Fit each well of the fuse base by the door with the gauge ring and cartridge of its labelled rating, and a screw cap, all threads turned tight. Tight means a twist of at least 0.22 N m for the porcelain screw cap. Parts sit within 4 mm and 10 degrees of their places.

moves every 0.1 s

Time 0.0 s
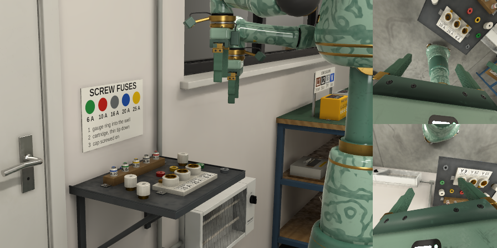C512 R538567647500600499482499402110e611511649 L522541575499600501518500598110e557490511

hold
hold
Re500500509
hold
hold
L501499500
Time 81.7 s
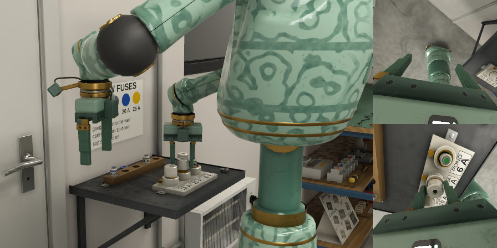C512 R498611605500600500600500503043e559530635 L453576508500600501519500598110e479514440

R500500500500439499500
R500500499500439499500
R500500499500439500500
R499499500500439500500e494493506
R499499500500441500500
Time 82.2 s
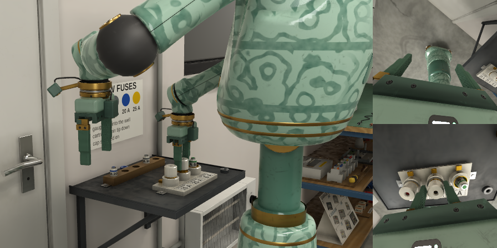C512 R498611605500600500531500595043e554525640 L453576507500600501519500598110e479514440

R500500500500452500500
R500500500500466500481
R500499500500482500500
hold
R501499499
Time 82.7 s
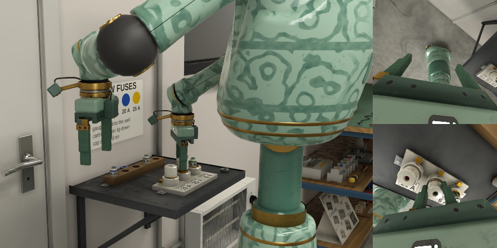C512 R498611605500600500478500597035e552523641 L453576508500600501519500598110e479514440

R501499499500504500500
R501499499500524500500
R501499499500545500500
R501500499499556500500
R501500498499561501500
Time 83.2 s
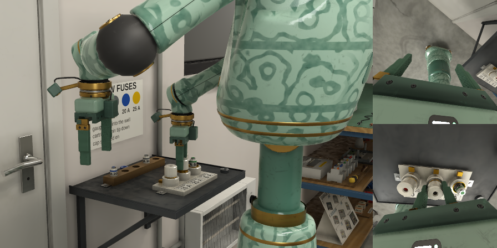C512 R498611605500600500531500595035e554525640 L453576508500600500519500598110e479514440

R501500498500562501500e511510490
R500500497500562501500
R500500497499561501500
R500500496499562501500
R499500496500562501500
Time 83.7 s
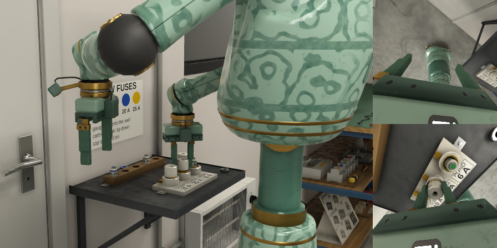C512 R499611606501600500599499513035e559530635 L453576508500600500519500598110e479514440

R498500496500562501500
R498500496500562501500e511514483
R497500496500562502500e512515481
R497500497500562502500e511514479
R496500497500562502500
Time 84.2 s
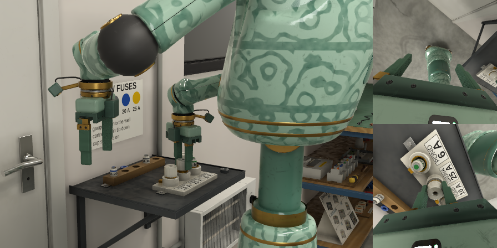C512 R499611605501600500564499423035e565536627 L453576508499600500519500598110e479514440

R496500498500562502500
R496500498501562502500
R496500499501562501500
R496500500501562501500
R496500501501562501500
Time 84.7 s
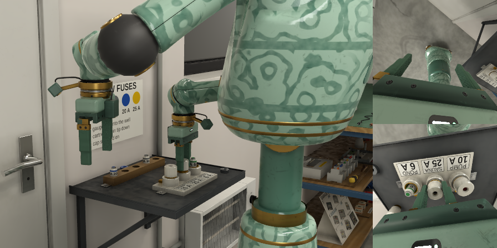C512 R499611605501600499449500414034e569543613 L453576507499600501519500598110e479514440

R497500501501562501500
R497500502501562501500
R498500502501562501500
R499500502501561500500
R500500503501559500500
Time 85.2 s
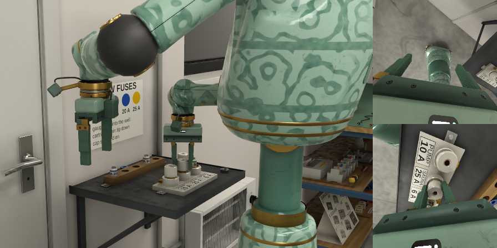C512 R498612604500600499400500509034e569548592 L453576507500600501519500598110e479514440

R500501503501548500500
R501500502501535500510e494501478
R502500502501519500509
hold
hold
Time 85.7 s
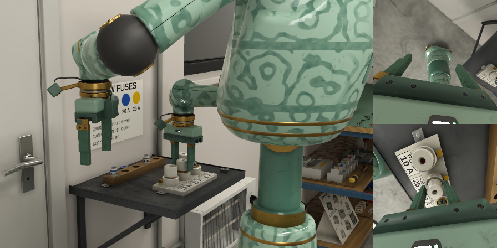C512 R498612605500600500420500559043e567548582 L453576508500600501519500598110e479514440

R500500499
hold
hold
hold
R500500500500477500500
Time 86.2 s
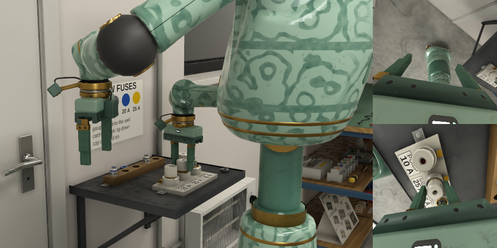C512 R498612605500600500417500556043e567548582 L453576508500600501519500598110e479514440

R499499500500454500500
R500499501500443499500e509497541
R500500501500441500500
R500500500500440500500
R500499500500440499500
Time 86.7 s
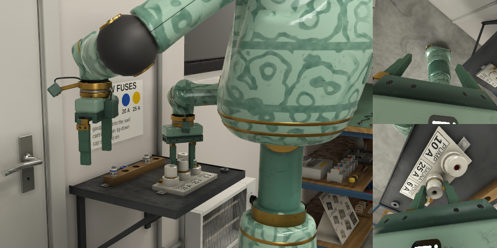C512 R498612605500600501410500456043e570546601 L453576508500600501519500598110e479514440

R500499500499440499500
R500500500499440499500
R499500500499440500500
R500499500500440500500
R500499500500440500500
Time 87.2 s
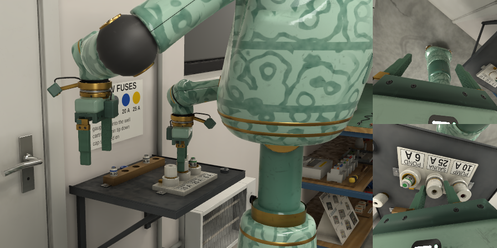C512 R498612605500600501500501400043e567540619 L453576508500600501519500598110e479514440

R500499499500440499500
R499500499500440499500
R499500500499440500500
R500499501499441500500
R500499500500441499500
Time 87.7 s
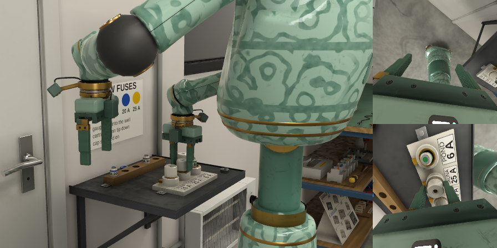C512 R498612605500600500584500445043e562533631 L453576507500600501519500598110e479514440

R500499499500440499500
R500500499500440500500
R500500500500439500500e493491509
R500499500500440500500
R500499500500440500500
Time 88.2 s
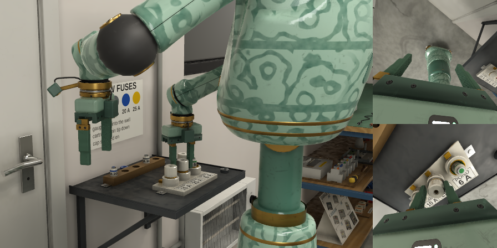C512 R498612605500600500580500560043e557528637 L453576507500600501519500598110e479514440

R500500500500440500500
R501500500500440499500
R501499500500440499500
R500499499500440500500
R500500500500442500500e494495505
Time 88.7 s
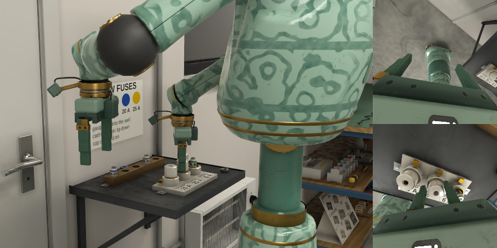C512 R498612605500600500483500599043e551523641 L453576507500600501519500598110e479514440

R500500500500453500500
R500499500500466500481
R500499499500482500500
hold
R500500500
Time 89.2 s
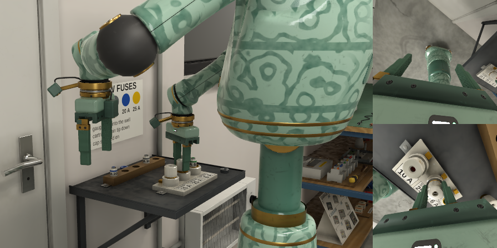C512 R498612605500600500444500583034e550522642 L453576508500600501519500598110e479515440

R500500500500504500500
R500500500500523500500
R500500500500544500500
R500500500499556500500
R500500499499559501500
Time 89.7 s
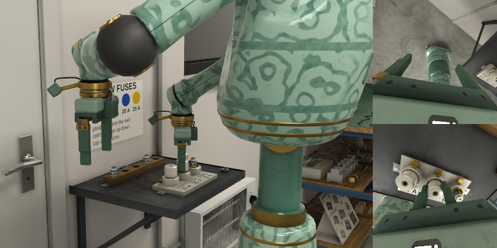C512 R498612605500600500506500600034e552524641 L453576508500600501519500598110e479515440

R500500499500560501500
R500500498499560501500e511510491
R500500498500560501500
R500500497500560501500
R500500497500561501500
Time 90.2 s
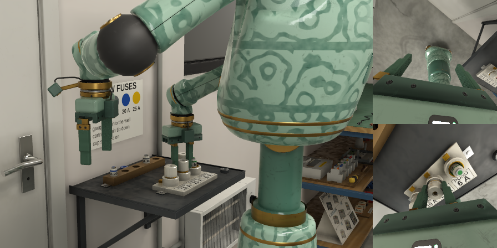C512 R498612606501600500592499540034e556528637 L453576508500600500519500598110e479514440

R499500497500561501500
R499500496500560502500
R498500496501560502500e512513484
R498500496501560501500e512514482
R497500497501561501500e511514481
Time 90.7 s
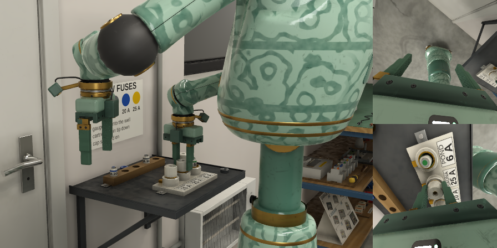C512 R499612606501600500577499436034e562534631 L453576508500600500519500598110e479514440

R497500497501560502500
R496500497501560501500
R496500498501561501500
R496500499501560501500
R496500499501560501500
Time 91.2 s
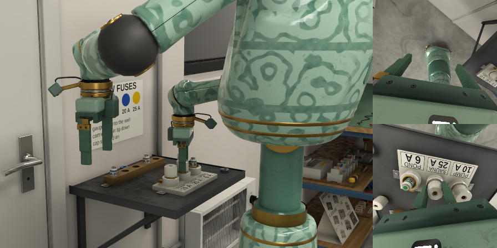C512 R499612605501600499477499403034e567540620 L453576507499600501519500598110e479515440

R496500500502561501500
R496500501502560501500
R497500501502559501500
R497500502502550500500
R498500502502539500500
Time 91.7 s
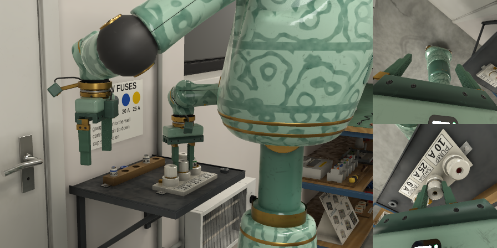C512 R498612604500600499406500465035e570546604 L453576507500600501519500598110e479515440

R499500502501527500500
R499500501501517500500
R500500500501509500500
hold
hold
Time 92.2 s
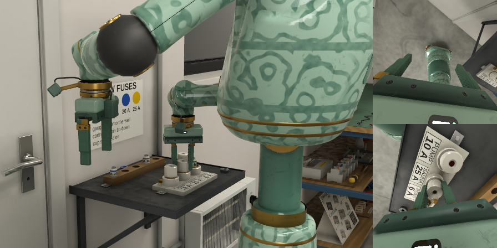C512 R498612605500600500401500485035e570547599 L453576507500600501519500598110e479515440

R500500500500515500500
R500500500500529500500
R500500499500535500500
R500500498500535500500
R500501499500531500500
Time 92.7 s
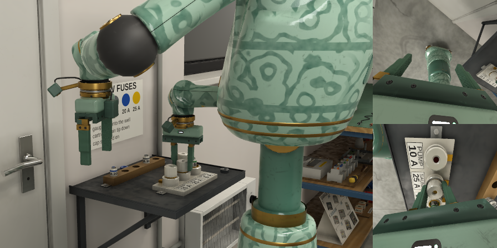C512 R498612605500600500405500532035e569548589 L453576507500600501519500598110e479515440

R501501501500525500500
R501501502500518500500
R501500501500511500500
R501500500500506500500
hold
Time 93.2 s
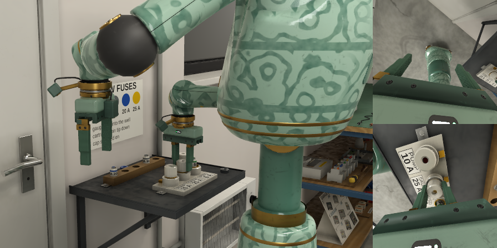C512 R498612605500600500415500553034e567549584 L453576507500600501519500598110e479515440

hold
R500500500500501500510
R500500500500501500509
R500500500
hold
R500498500500498500500
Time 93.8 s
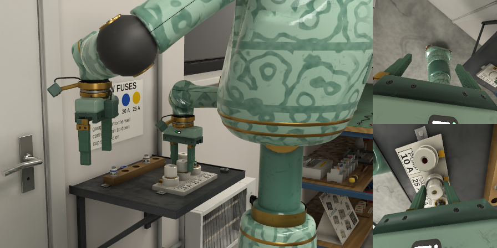C512 R498612605500600500415500553043e567549583 L453576507500600501519500598110e479515440

R500490500500486500500e504499509
R500482502500472500509e506499518
R500478514500459500500e506497532
R500480528500450500500e504495546
R499487541500445499500
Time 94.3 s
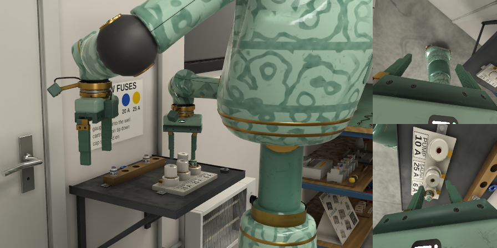C512 R498604611500600500400500499052e569547596 L453576507500600501519499598110e479514440

R499495548500444499500
R499498550499444499500
R499499550499445500500
R499499550500445500500
R499500548500444500500
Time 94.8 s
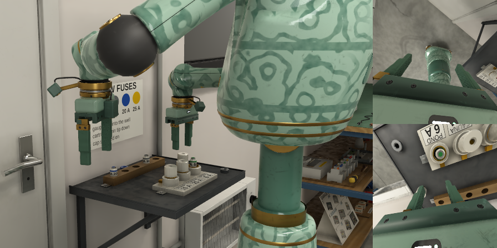C512 R497603637500600500448500414052e568537625 L453576508500600501519500598110e479514440

R500504544500444500500
R500509538500444500500e491486519
R500512524500444500500
R500513511500448500500
R500510503501466500500
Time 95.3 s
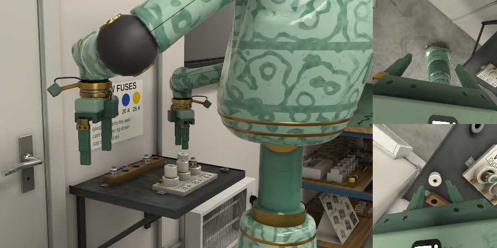C512 R497607653500600499537499407052e563530636 L453576508500600501519500598110e479514440

R500505500
R501502499
hold
hold
hold
hold
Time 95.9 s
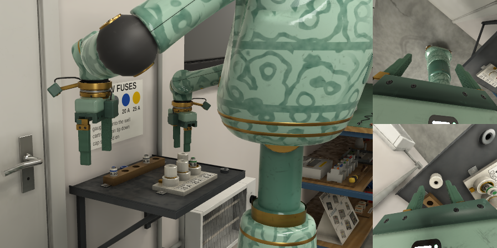C512 R497610653500600500554500416052e563530636 L453576508500600501519500598110e479514440

R501506499
R502511498
R502515499
R501516500
R501514500
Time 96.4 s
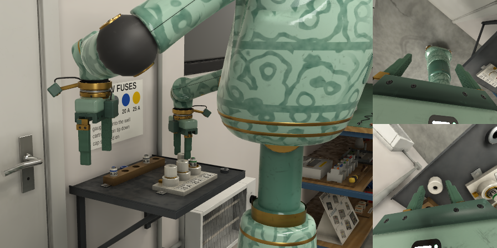C512 R498617653500600500554500416052e561531633 L453576508500600501519500598110e479514440

R501510499
R501505500
R500502500500500500472
hold
hold
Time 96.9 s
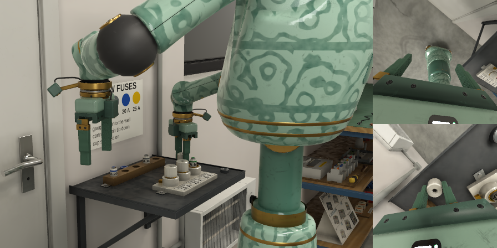C512 R498619653500600500554500416035e560532632 L453576507500600501519500598110e479514440

hold
R501500500
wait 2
R500491500500486500500
R500481499500471500500
R501471498500458500500
R502465494500451499500
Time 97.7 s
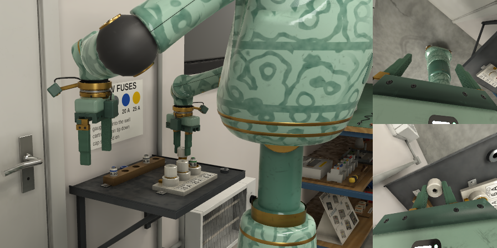C512 R498612652499600501581501441035e563528637 L453576508500600501519500598110e479514440

R503462486500447499500e514480519
R505464477499445499500e514481517
R508475467499445499500e513485512
R510487460500445499500e510491506
R510495456500445500500
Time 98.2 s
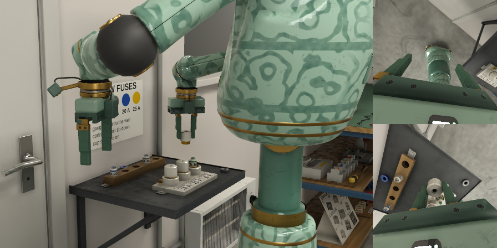C512 R501597639500600501593500536035e570520644 L453576508500600501519500598110e479514440

R510500455499445500500
R510502460499445499500
R508503466500445499500e499503498
R505506477500446500500e497503498
R503508486500450500500e496501500
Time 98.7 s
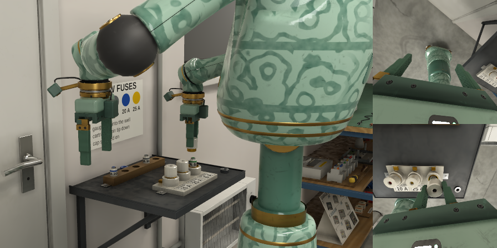C512 R506598620500600501519499598035e570520644 L453576507500600501519500598110e479514440

R502507494500468500500e497500500
R501504499500488500500
R500502500
hold
R500500500
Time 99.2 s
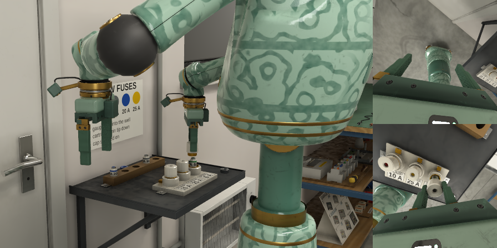C512 R506601619500600500491500600035e569521644 L453576507500600501519500598110e479514440

hold
hold
R502504501
R503509501
R503513501
R501515500
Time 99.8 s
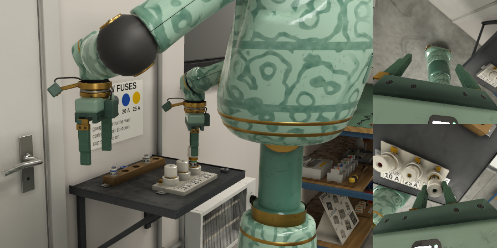C512 R507605619500600500491500600035e570522643 L453576507500600501519500598110e479514440

R500514500
R500512500
R500507500
R500504501500503500500
R500503501499523500500
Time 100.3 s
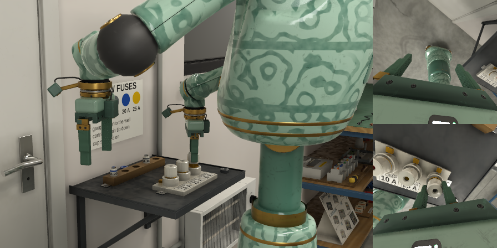C512 R507609619500600500496500600035e569524641 L453576507499600501519499598110e479514440

R501503500500545500500e508510489
R501503500500557501500
R501503500500560501500
R501503500500562501500e510515481
R501503500500562501500
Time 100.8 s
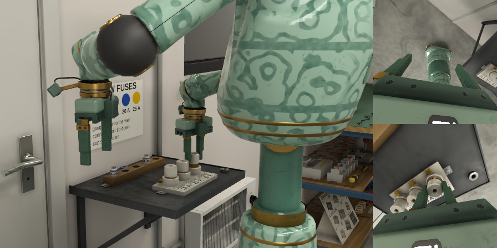C512 R507609619500600500584500554035e573530634 L453576507500600501519499598110e479514440

R501503500500562501500
R501503500500562501500e508516475
R501503500500562501500
R501503500500562501500
R501503500500562501500e505516467
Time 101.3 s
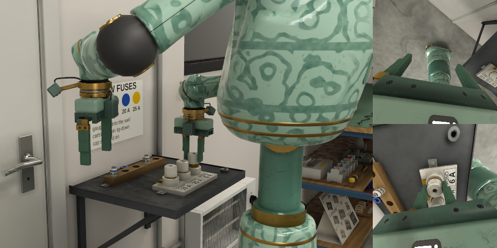C512 R506609619501600500585500447034e577537622 L453576507500600501519500598110e479514440

R501503500500562501500
R501503500500562501500
R501503500500562501500
R502503500501562501500e495513458
R502503501501562501500
